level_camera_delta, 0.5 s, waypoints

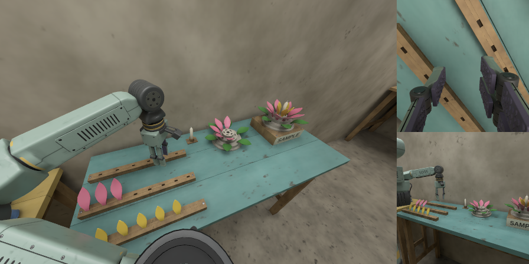R -136 398 320, 0 100 -1, -22 -1 -98, 41. Base. Camera 1349, 0 65 76, 100 0 0

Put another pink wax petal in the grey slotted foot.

R371500431501589499500 B500500500
